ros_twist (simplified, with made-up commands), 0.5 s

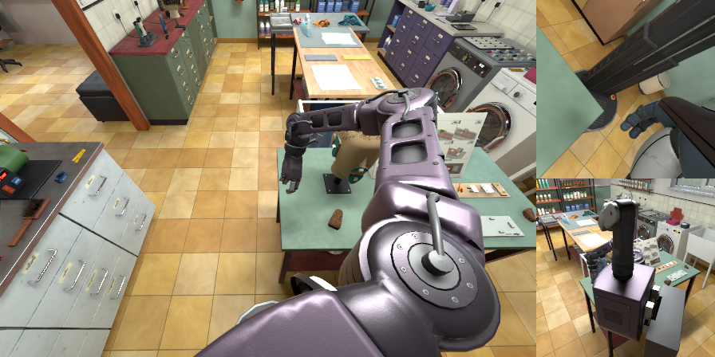R 410 -339 1095, 29 6 -96, -83 51 -22, 62, tips 12 2 104, 20 77 106, 5 77 105, -8 34 56, -18 33 50. Base. Head -35 53. Camera 112 -46 1651, 49 -34 -80, -57 -82 0

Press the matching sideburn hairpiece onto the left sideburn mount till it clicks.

twist: {linear: {x: -0.112, y: -0.084, z: -0.134}, angular: {x: -0.16, y: 0.16, z: 0.67}}
gripper: {position: 0.062}
thumb: {thumb_x: 0.000, thumb_y: 0.000, thumb_z: 0.000}
index: {index_x: 0.000, index_y: 0.000, index_z: 0.000}
middle: {middle_x: 0.000, middle_y: 0.000, middle_z: 0.000}
ring: {ring_x: 0.000, ring_y: 0.000, ring_z: 0.000}
little: {little_x: 0.000, little_y: 0.000, little_z: 0.000}
cmd_vel: {linear: {x: 0.000, y: 0.000}, angular: {z: 0.000}}
head: {pan: 0.00, tilt: 0.00}
